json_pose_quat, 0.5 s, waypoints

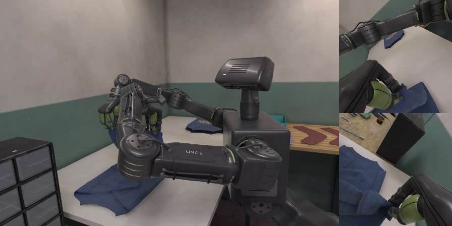R 590 -126 207, -2 -1 -100, 43 90 -2, 2, tips 14 32 125, 22 48 125, 4 51 126, -12 47 122, -28 49 109. L 371 -70 207, -6 -19 -98, 27 94 -20, 2, tips 14 -36 125, 19 -53 126, 4 -52 126, -13 -48 122, -28 -49 109. Base. Camera 191 789 461, 14 -97 -20, -99 -14 -4
{"right": {"position": [0.590, -0.126, 0.207], "rotation": [0.006, -0.222, -0.975, 0.009], "gripper": 0.002, "thumb": [0.014, 0.032, 0.125], "index": [0.022, 0.048, 0.125], "middle": [0.004, 0.051, 0.126], "ring": [-0.012, 0.047, 0.122], "little": [-0.028, 0.049, 0.109]}, "left": {"position": [0.371, -0.070, 0.207], "rotation": [0.014, -0.141, -0.985, 0.099], "gripper": 0.002, "thumb": [0.014, -0.036, 0.125], "index": [0.019, -0.053, 0.126], "middle": [0.004, -0.052, 0.126], "ring": [-0.013, -0.048, 0.122], "little": [-0.028, -0.049, 0.109]}, "base": [0.000, 0.000, 0.000]}

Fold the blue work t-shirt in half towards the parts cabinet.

{"right": {"position": [0.589, -0.125, 0.208], "rotation": [0.006, -0.222, -0.975, 0.008], "gripper": 0.000, "thumb": [0.017, 0.059, 0.115], "index": [0.019, 0.035, 0.119], "middle": [0.005, 0.043, 0.123], "ring": [-0.012, 0.048, 0.122]}, "left": {"position": [0.370, -0.070, 0.207], "rotation": [0.014, -0.141, -0.985, 0.098], "gripper": 0.000, "thumb": [0.018, -0.060, 0.115], "index": [0.019, -0.036, 0.120], "middle": [0.004, -0.046, 0.122], "ring": [-0.012, -0.047, 0.122], "little": [-0.027, -0.049, 0.109]}, "base": [0.020, 0.058, 0.002]}
